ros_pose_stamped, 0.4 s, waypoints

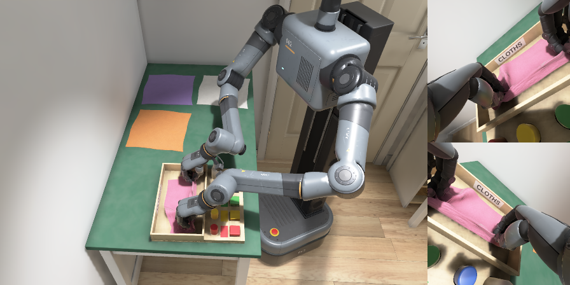R 554 54 44, -1 1 -100, 91 -41 -1, 0, tips 16 46 121, 24 57 124, 6 57 124, -13 52 121. L 625 207 42, 1 -1 -100, -91 41 -1, 0, tips 17 -43 121, 24 -58 125, 6 -58 124, -13 -52 121. Base. Camera 791 799 1051, -28 -64 -72, -92 40 0
right_pose: {position: {x: 0.5544, y: 0.0539, z: 0.0436}, orientation: {x: -0.840, y: -0.543, z: 0.000, w: 0.007}}
right_gripper: {position: 0.0000}
right_thumb: {thumb_x: 0.0164, thumb_y: 0.0457, thumb_z: 0.1207}
right_index: {index_x: 0.0244, index_y: 0.0567, index_z: 0.1240}
right_middle: {middle_x: 0.0056, middle_y: 0.0566, middle_z: 0.1242}
right_ring: {ring_x: -0.0130, ring_y: 0.0520, ring_z: 0.1213}
left_pose: {position: {x: 0.6245, y: 0.2072, z: 0.0420}, orientation: {x: -0.542, y: 0.840, z: -0.005, w: 0.002}}
left_gripper: {position: 0.0000}
left_thumb: {thumb_x: 0.0166, thumb_y: -0.0432, thumb_z: 0.1208}
left_index: {index_x: 0.0245, index_y: -0.0580, index_z: 0.1248}
left_middle: {middle_x: 0.0056, middle_y: -0.0580, middle_z: 0.1243}
left_ring: {ring_x: -0.0130, ring_y: -0.0521, ring_z: 0.1212}
base: {forward: 0.0000, left: 0.0000, turn_left: 0.000}

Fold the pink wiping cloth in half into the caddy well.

right_pose: {position: {x: 0.5443, y: 0.0585, z: 0.0323}, orientation: {x: -0.840, y: -0.543, z: 0.000, w: 0.008}}
right_thumb: {thumb_x: 0.0206, thumb_y: 0.0694, thumb_z: 0.1074}
right_index: {index_x: 0.0234, index_y: 0.0389, index_z: 0.1160}
right_middle: {middle_x: 0.0056, middle_y: 0.0468, middle_z: 0.1200}
right_ring: {ring_x: -0.0132, ring_y: 0.0527, ring_z: 0.1213}
left_pose: {position: {x: 0.6150, y: 0.2115, z: 0.0316}, orientation: {x: -0.543, y: 0.840, z: -0.005, w: 0.002}}
left_thumb: {thumb_x: 0.0211, thumb_y: -0.0679, thumb_z: 0.1079}
left_index: {index_x: 0.0226, index_y: -0.0384, index_z: 0.1165}
left_middle: {middle_x: 0.0056, middle_y: -0.0485, middle_z: 0.1197}
left_ring: {ring_x: -0.0131, ring_y: -0.0520, ring_z: 0.1212}
